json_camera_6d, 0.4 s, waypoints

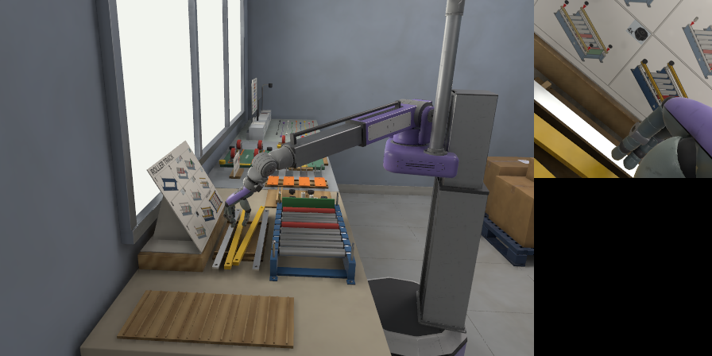R -101 158 1403, 10 95 28, -99 7 9, 24, tips 15 28 122, 21 67 123, 4 67 123, -12 67 120, -28 71 108. Base. Camera 633, 1 -96 -29
{"arm": {"position": [-0.101, 0.158, 1.403], "rotation": [-0.068, 0.289, -0.955, -0.993, 0.072, 0.092], "gripper": 0.024, "thumb": [0.015, 0.028, 0.122], "index": [0.021, 0.067, 0.123], "middle": [0.004, 0.067, 0.123], "ring": [-0.012, 0.067, 0.120], "little": [-0.028, 0.071, 0.108]}, "base": [0.000, 0.000, 0.000]}

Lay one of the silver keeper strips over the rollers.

{"arm": {"position": [-0.019, 0.157, 1.406], "rotation": [-0.070, 0.197, -0.978, -0.997, -0.027, 0.066], "gripper": 0.023, "thumb": [0.015, 0.028, 0.122], "index": [0.021, 0.067, 0.123], "middle": [0.004, 0.067, 0.123], "ring": [-0.012, 0.068, 0.120], "little": [-0.028, 0.070, 0.108]}, "base": [0.000, 0.000, 0.000]}
